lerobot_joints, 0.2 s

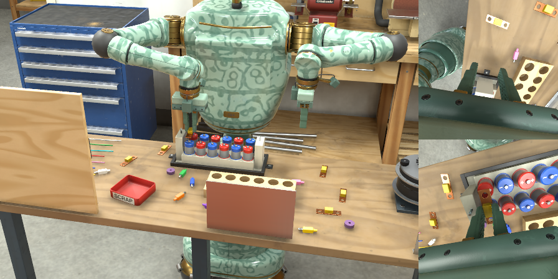R joints 105 32 -105 124 -117 93 -116, 364 -101 123, 0 0 -100, 0 100 0, 15. L joints 112 68 -101 134 130 -107 10, 348 269 177, 0 0 -100, 100 0 0, 38. Torso joints 340. Base. Camera 1828 294 917, -85 -19 -49, -21 98 -1
{"right_j1.pos": 105.2, "right_j2.pos": 32.0, "right_j3.pos": -104.6, "right_j4.pos": 124.1, "right_j5.pos": -117.2, "right_j6.pos": 92.8, "right_j7.pos": -116.5, "right_grip.pos": 14, "left_j1.pos": 112.0, "left_j2.pos": 67.8, "left_j3.pos": -101.3, "left_j4.pos": 134.1, "left_j5.pos": 130.3, "left_j6.pos": -107.0, "left_j7.pos": 9.6, "left_grip.pos": 35, "t1.pos": 339.5, "forward.pos": 0.0, "left.pos": 0.0, "turn_left.pos": 0.0}

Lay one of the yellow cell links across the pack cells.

{"right_j1.pos": 104.1, "right_j2.pos": 31.6, "right_j3.pos": -105.5, "right_j4.pos": 124.4, "right_j5.pos": -119.1, "right_j6.pos": 91.8, "right_j7.pos": -115.0, "right_grip.pos": 0, "left_j1.pos": 112.0, "left_j2.pos": 67.8, "left_j3.pos": -101.3, "left_j4.pos": 134.1, "left_j5.pos": 130.3, "left_j6.pos": -107.0, "left_j7.pos": 9.6, "left_grip.pos": 35, "t1.pos": 339.5, "forward.pos": 0.0, "left.pos": 0.0, "turn_left.pos": 0.0}
